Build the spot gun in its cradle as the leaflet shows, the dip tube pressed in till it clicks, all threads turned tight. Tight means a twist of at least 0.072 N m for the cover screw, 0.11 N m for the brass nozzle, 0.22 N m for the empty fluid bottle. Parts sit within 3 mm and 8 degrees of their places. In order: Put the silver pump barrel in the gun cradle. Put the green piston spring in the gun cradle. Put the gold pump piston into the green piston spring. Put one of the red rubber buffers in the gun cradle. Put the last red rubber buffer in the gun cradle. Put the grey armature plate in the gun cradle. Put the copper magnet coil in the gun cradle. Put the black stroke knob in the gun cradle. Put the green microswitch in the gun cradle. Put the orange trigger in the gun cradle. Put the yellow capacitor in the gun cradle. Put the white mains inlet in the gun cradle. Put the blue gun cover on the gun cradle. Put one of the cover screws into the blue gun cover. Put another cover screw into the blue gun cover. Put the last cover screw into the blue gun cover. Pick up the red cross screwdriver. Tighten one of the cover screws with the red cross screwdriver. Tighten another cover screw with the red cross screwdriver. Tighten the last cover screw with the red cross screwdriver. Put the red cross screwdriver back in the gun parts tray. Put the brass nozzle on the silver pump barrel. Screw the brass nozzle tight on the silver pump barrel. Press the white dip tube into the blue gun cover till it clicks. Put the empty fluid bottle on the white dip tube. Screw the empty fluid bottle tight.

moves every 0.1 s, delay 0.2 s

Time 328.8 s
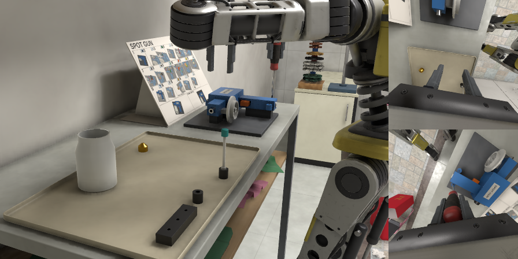C518 R567543585500600498402500481029e627502624 L516543517500600500588500452046e496509450

R500503501499559500500
R500503500500558500500
R500503500500558500500
R500503500500559500500
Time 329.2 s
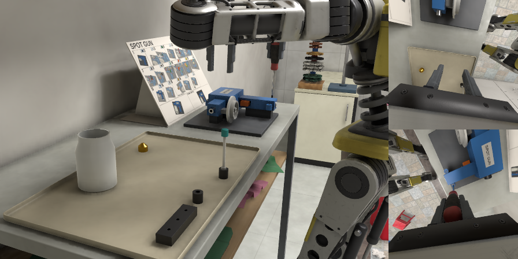C518 R567543585498600499423500564029e628500624 L516543517500600500588500452046e496509450

R500503500499559500500e502495500
R500503500499558500500
R500503500500558500500
R500503500500558500500e499494499
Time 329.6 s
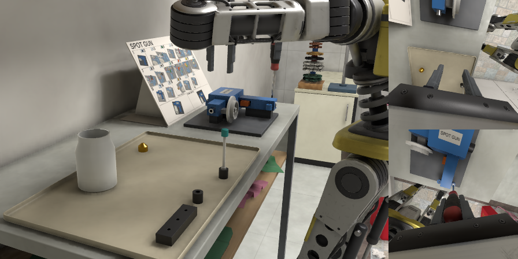C518 R567543585498600500501500600029e628498624 L516543517500600500588500452046e496509450

R500503500499559500500
R500503500499559500500
R500503500500558500500
R500503500500558500500e500494499
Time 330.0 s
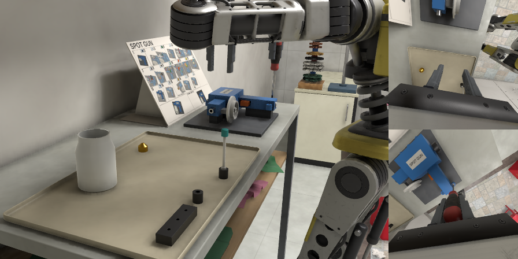C518 R567543585499600502578500563029e628495624 L516543517500600500588500452046e496509450

R500503500499559501500
R500503500499559501500
R500503500500554500500
R499503500500534500500
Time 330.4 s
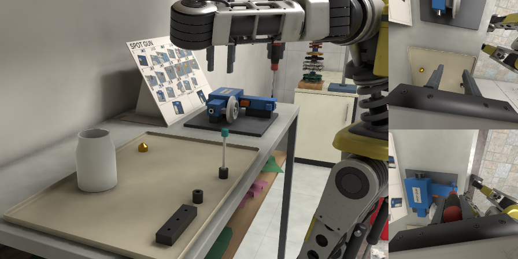C518 R567543585500600502598500480029e628493623 L516543517500600500588500452046e496509450

hold
hold
hold
R500498500e502496500
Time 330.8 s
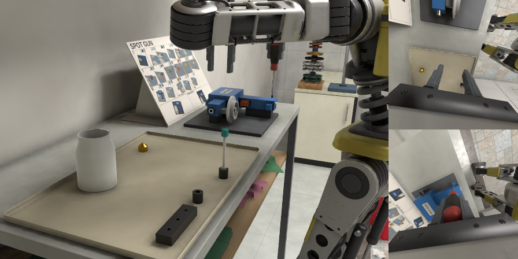C518 R567543585501600502582500443029e627492623 L516543517500600500588500452046e496509450

R500494500500497501500e503495500
R500493500500476500500e501498500
R500496500500453500500e501503501
R500499501500443500500e500506501
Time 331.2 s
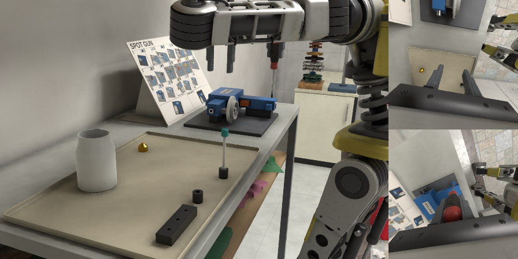C518 R567542585500600502583501444029e628491623 L516543517500600500588500452046e496509450

R500500501500442500500
R500500500500442500500
R500500500500442500500
R500500500501441500500e501505501
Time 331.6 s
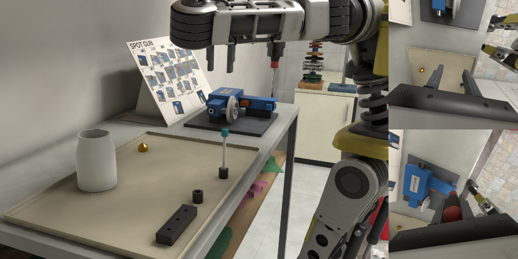C518 R567542585499600502595501530029e628493623 L516543517500600500588500452046e496509450

R499500499501441500500
R500500499500441500500
R500500500500442499500e500505501
R500500500501442500500
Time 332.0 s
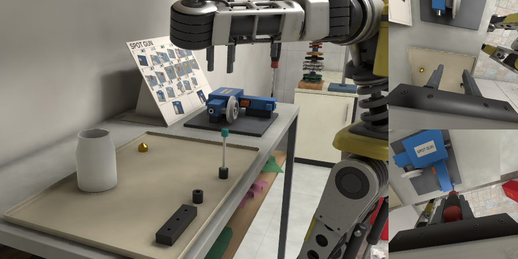C518 R567542585498600501536500593029e628496624 L516543517500600500588500452046e496509450

R500500499501441500500
R500500500500441500500e499504500
R500500500500441500500
R500500500500442500500
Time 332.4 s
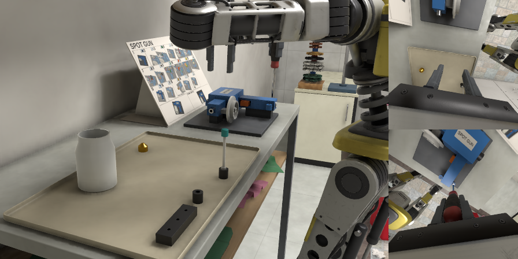C518 R567542585498600499450500587029e628499624 L516543517500600500588500452046e496509450

R500500500500442500500
R500500500500441500500e498504500
R500500500501441500500
R500500500501442501500
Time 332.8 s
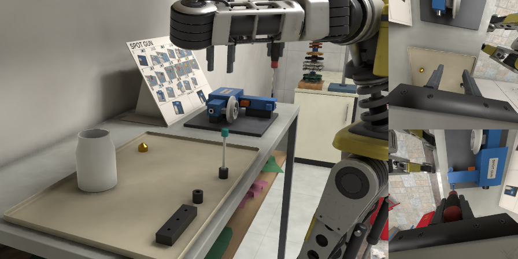C518 R567542585500600498401500516029e627501624 L516543517500600500588500452046e496509450

R500500500500442500500e499502500
R501501500500441500500e501495500
R500502500500445500500e501493500
R500504500500469500500
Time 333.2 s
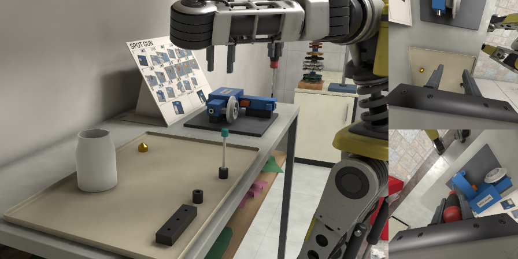C518 R567542585501600499426500433029e626503624 L516543517500600500588500452046e496509450

R500506500500497500500
R500505500500526500500
R500503500500548500500
R500503500500557500500e504496501
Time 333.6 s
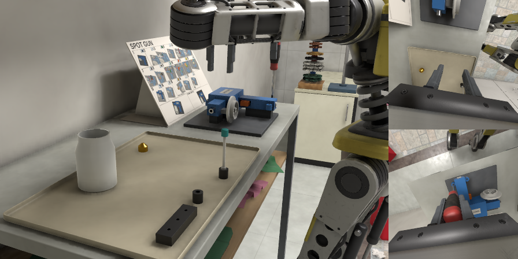C518 R567543585501600499449500414029e626501624 L516543517500600500588500452046e496509450

R500503500500559500500
R500503500500559500500
R500503500500558500500e504497501
R500503501499559500500
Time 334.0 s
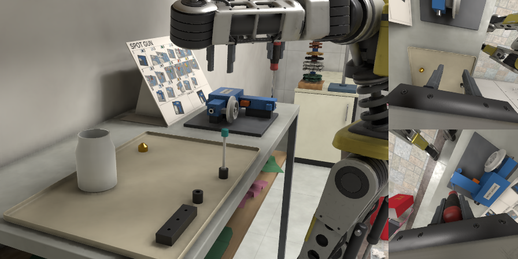C518 R567544585500600499402500481029e627500624 L516543517500600500588500452046e496509450

R500503500499559500500
R500503500500559500500e502494500
R500503500500559500500
R500503500499559500500
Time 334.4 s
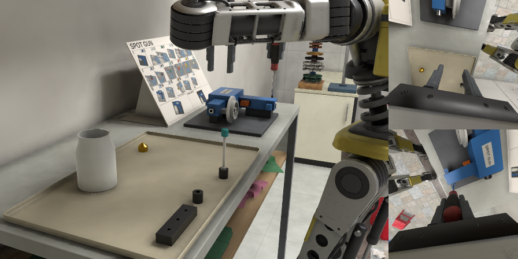C518 R567544585498600499423499564029e628499624 L516543517500600500588500452046e496509450

R500503501499559500500
R500503500499559500500e501493499
R500503500500558500500
R500503500500558500500
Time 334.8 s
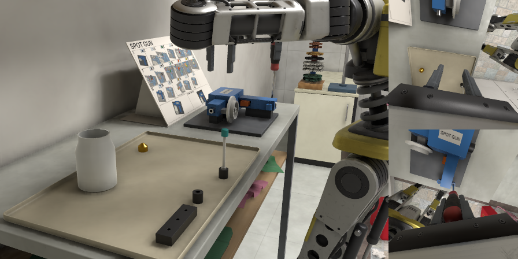C518 R567544585498600500489500599029e628496624 L516543517500600500588500452046e496509450

R500503500499559500500
R500503500499559500500e500494499
R500503500500559500500
R500503500500559500500
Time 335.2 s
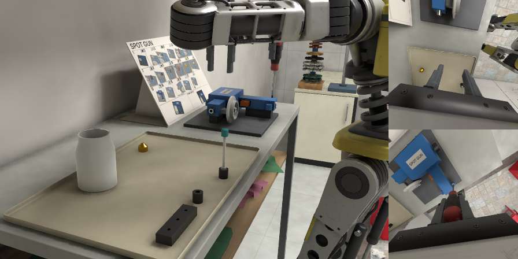C518 R567544585499600501577500563029e628493623 L516543517500600500588500452046e496509450

R500503500500559500500
R500503500500559500500e499493498
R500503500500555500500
R500503500500534500500
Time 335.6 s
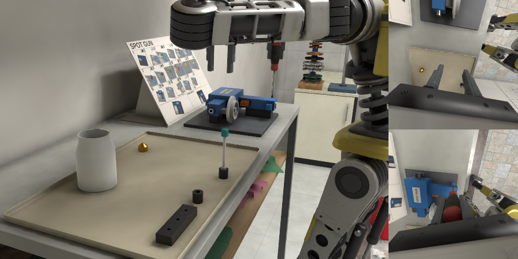C518 R567544585500600502598500480029e628491623 L516543517500600500588500452046e496509450

R500503501500512500500
hold
hold
R500498500500501500500
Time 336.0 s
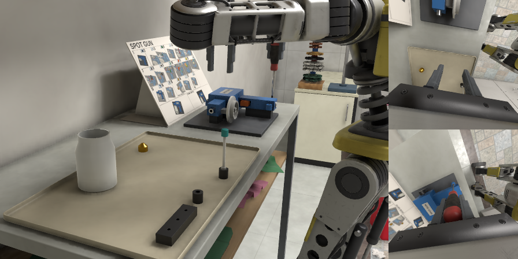C518 R567544585501600502582500443029e628489622 L516543517500600500588500452046e496509450

R500494500500497500500
R500493500500475501500
R500496500500453500500
R500499500500444500500e500505501
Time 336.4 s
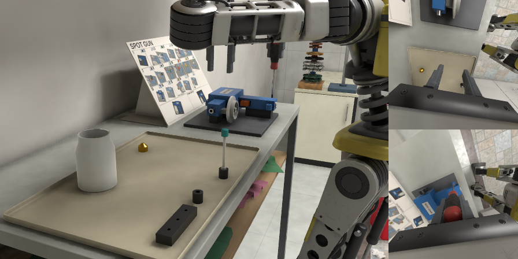C518 R567542585501600502586500449029e628488622 L516543517500600500588500452046e496509450

R499500501500442500500
R500500500500441500500
R500500500500441500500e500506501
R500500500500442500500
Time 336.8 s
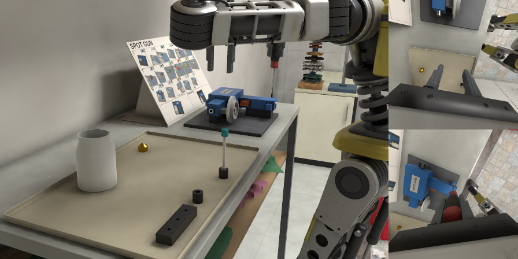C518 R567542585499600502595500530029e628491623 L516543517500600500588500452046e496509450

R500500500500442500500
R500500500501441500500e500505501
R500500500501441500500
R500500499500442500500
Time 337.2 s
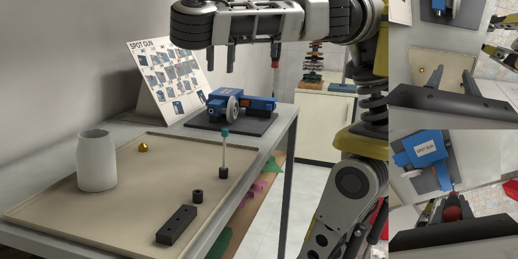C518 R567542585498600500536500593029e629494624 L516543517500600500588500452046e496509450

R500500500500442500500
R500500500500441500500e499503500
R500500500501441500500
R500500499501441500500
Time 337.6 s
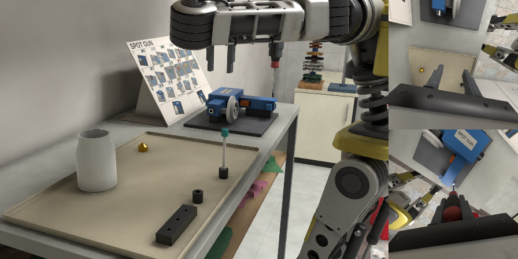C518 R567542585498600499450500587029e628497624 L516543517500600500588500452046e496509450

R500500499500442500500
R500500500500442500500e498505500
R500500501500441500500
R500500500500441500500
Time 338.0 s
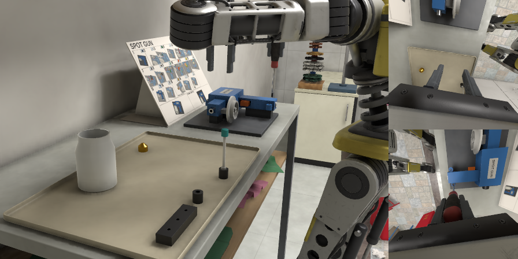C518 R567542585500600498401500516029e627499624 L516543517500600500588500452046e496509450

R500500500500442500500e498504500
R500501500500442500500
R500502500500446501500
R500505500500468501500
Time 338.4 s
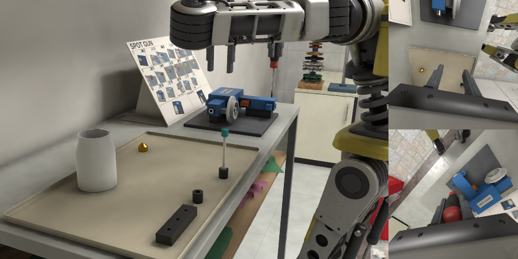C518 R567542585501600499426500433029e626501624 L516543517500600500588500452046e496509450

R501506500500496500500e501500500
R500504500500524500500e501498500
R500504500500545499500e501497500
R500505500500553499500e501497500
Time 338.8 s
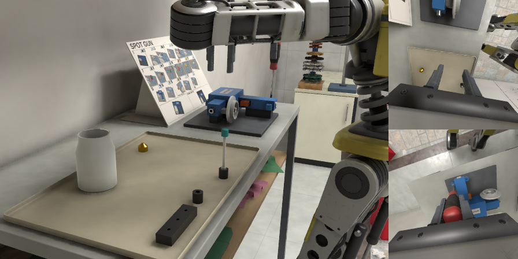C518 R567543585501600499450499413029e626503624 L516543517500600500588500452046e496509450

R500505501500555500500e502498500
R501505501500555500500e504499501
R501505501500555499500e502497500
R500505501500555499500
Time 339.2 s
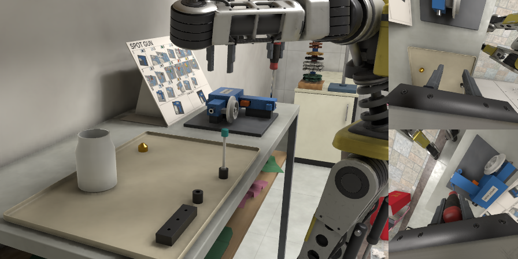C518 R567543585499600498404499474029e627501624 L516543517500600500588500452046e496509450

R501505501500555499500
R501505501500555499500
R501505501499555499500
R501505500499555499500e501496500
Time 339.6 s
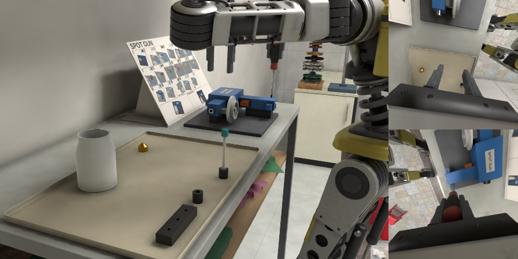C518 R567543585498600499415498552029e628500624 L516543517500600500588500452046e496509450

R501505500499555499500e500493499
R501505499499555499500
R501505499498555499500
R500505499498554499500
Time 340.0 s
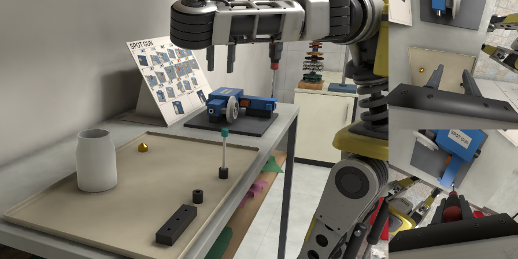C518 R567543585497600501481499598029e628497624 L516543517500600500588500452046e496509450

R500505499498555500500
R500505499498555500500e502495500
R500505499498555501500
R500505499499555501500
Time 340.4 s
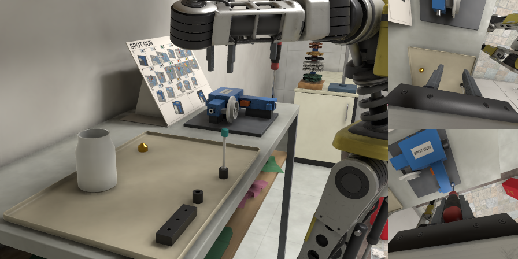C518 R567543585499600502558499581029e628496624 L516543517500600500588500452046e496509450

R499505499499551501500
R499505499499532501500
R499505499499512501500
hold
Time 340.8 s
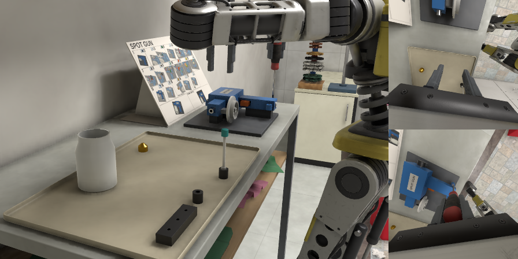C518 R567543585501600503598499520029e627493623 L516543517500600500588500452046e496509450

hold
R499504500499525501500
R499504500499546501500e502496500
R499504500499534501500
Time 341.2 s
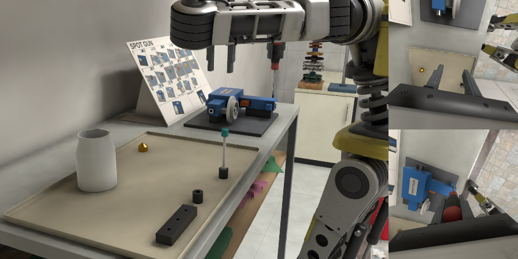C518 R567543585501600503599499516029e627493623 L516543517500600500588500452046e496509450

hold
hold
hold
R500503499500519500500
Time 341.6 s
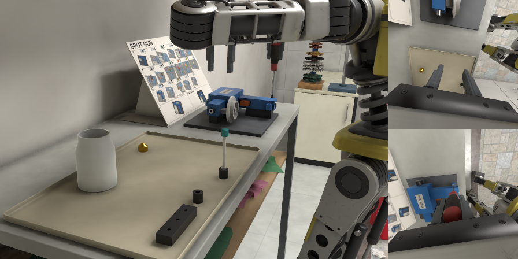C518 R567544585501600503596500472029e627492623 L516543517500600500588500452046e496509450

R500503499500534500500
R500503500499525500500
hold
hold
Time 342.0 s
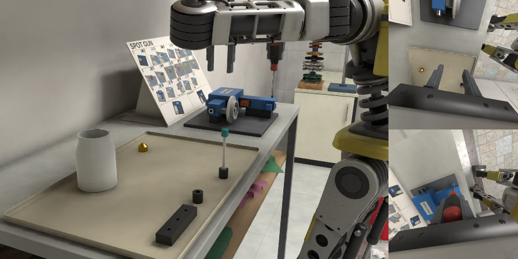C518 R567544585502600503584500445029e627491623 L516543517500600500588500452046e496509450

R500502500500501500500
hold
hold
R500497500
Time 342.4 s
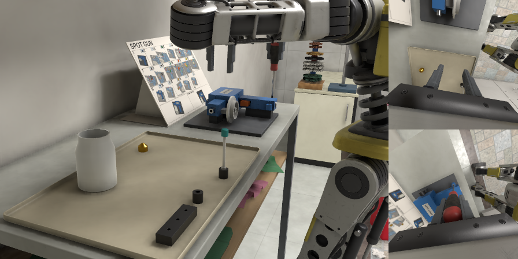C518 R567544585502600502582500442029e627491623 L516543517500600500588500452046e496509450

R500494500500496500500
R500494500500475500500
R500496500500453500500e502501501
R500499500500444500500e502502501
R499500500500442500500
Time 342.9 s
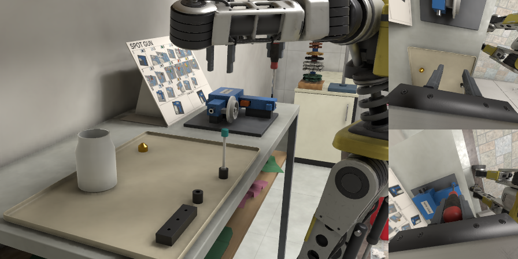C518 R567542585501600503590500456029e627491623 L516543517500600500588500452046e496509450

R499500500500442500500
R500500500500442500500
R500500500500441500500
R500500500500441500500e502504501
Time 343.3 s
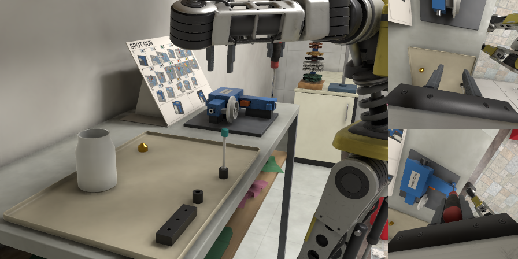C518 R567542585499600502591500541029e628493623 L516543517500600500588500452046e496509450

R500500499500441500500
R500500499500442500500
R500500500501442500500
R500500500501441501500e501505501
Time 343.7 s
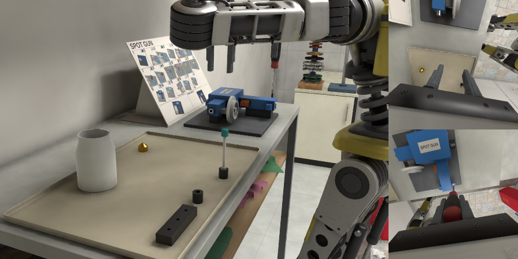C518 R567542585497600500525500597029e628496624 L516543517500600500588500452046e496509450

R500500499500441500500
R500500500500442500500
R500500500500441500500e499503500
R500500500500441500500
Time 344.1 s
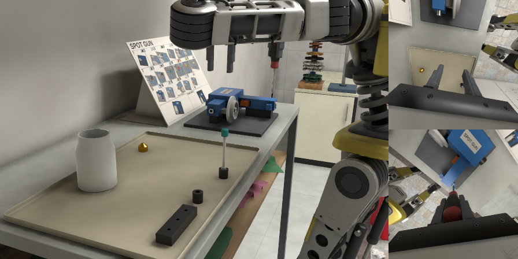C518 R567542585497600498441500580029e628499624 L516543517500600500588500452046e496509450

R500500500501442500500
R500500500501442500500
R500500500500441500500e496502499
R501500500500441500500
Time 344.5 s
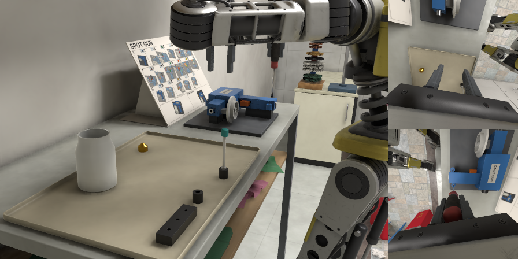C518 R567542585500600497400500505029e627501624 L516543517500600500588500452046e496509450

R501501500500441500500
R500502500500446500500e500495500
R500505500500469500500
R500506500500496500500
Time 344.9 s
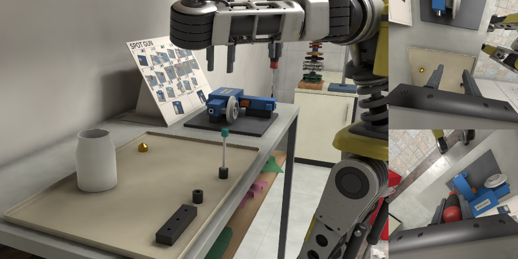C518 R567542585502600498434500425029e625503624 L516543517500600500588500452046e496509450

R500505500500518500500e503499501
R500503500500532501500e505495501
R500503500500538500500
R499503500500537500500
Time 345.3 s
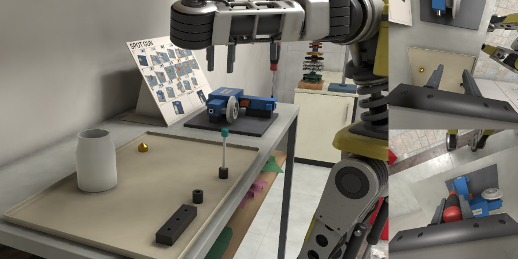C518 R567544585502600499446500416029e626501624 L516543517500600500588500452046e496509450

R499503500500523500500
R500503500500509501500
hold
hold
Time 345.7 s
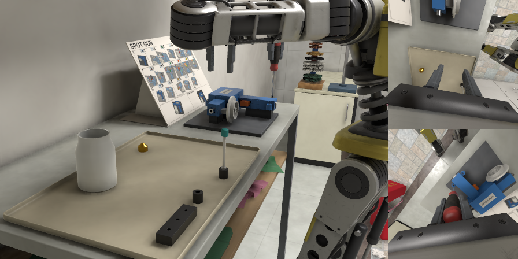C518 R567544585502600498414500449029e627500624 L516543517500600500588500452046e496509450

R499503501499525500500
R499503501499545500500
R499503500500534500500
hold
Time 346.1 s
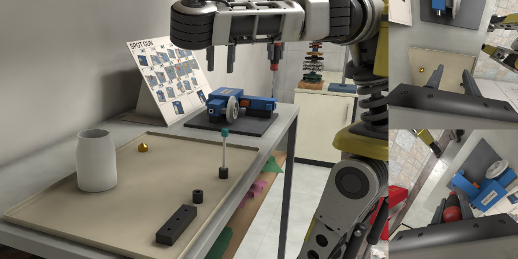C518 R567544585501600497407500463029e627500624 L516543517500600500588500452046e496509450

R500503500
hold
hold
R500502501500497501500
R500500500500494501500
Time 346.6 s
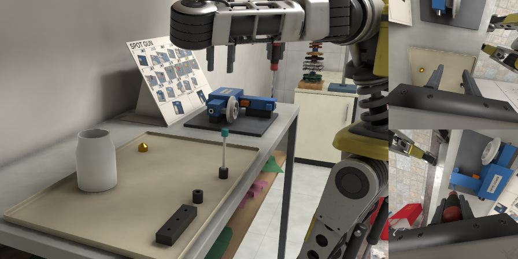C518 R567544585500600497400500491029e627500624 L516543517500600500588500452046e496509450

R499499500500495500500
R499497500
R500494500
R500493500
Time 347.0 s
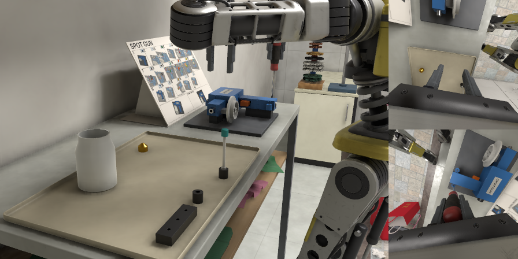C518 R567544585500600497401500485029e627500624 L516543517500600500588500452046e496509450

R500495500
R500497500
R500498500
hold
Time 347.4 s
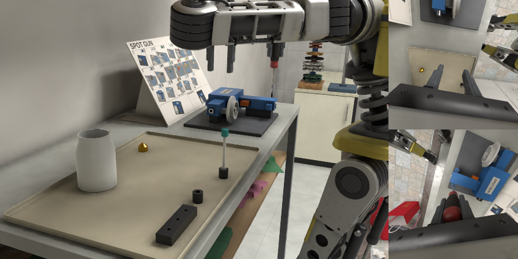C518 R567542585500600497401500485029e627499624 L516543517500600500588500452046e496509450

hold
hold
R501503500500495500500
R501507500500491500500e500502500
R500508500e502501501
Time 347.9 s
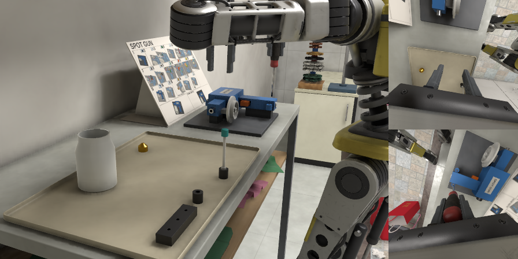C518 R567541585500600497401500485029e627499624 L516543517500600500588500452046e496509450

R500506500
R500504500500504500500
R500503500500510500500
R500503500500520500500
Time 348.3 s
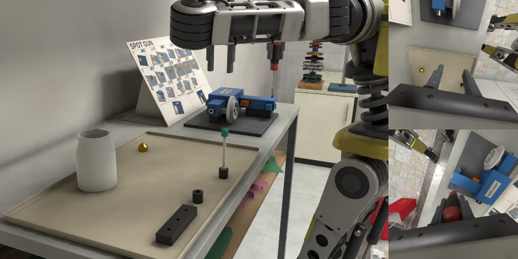C518 R567544585500600497403500477029e628499624 L516543517500600500588500452046e496509450

R500503500500529500500
R500503501500532500500
R500503501500532500500
R500503501500521500500
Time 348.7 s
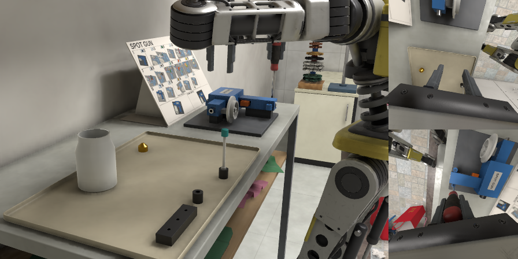C518 R567544585499600498400500504029e628499624 L516543517500600500588500452046e496509450

hold
hold
R500502501500498500500
R500501501500494500500
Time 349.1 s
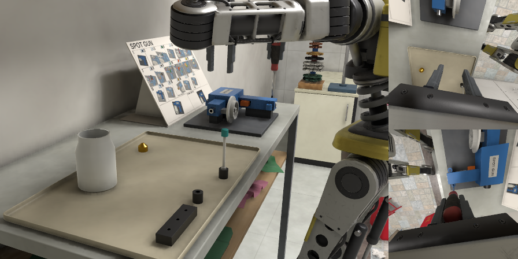C518 R567544585499600498405499532029e628499624 L516543517500600500588500452046e496509450

R500500500500494499500
R500498500
R500495500e499494499
R500492500
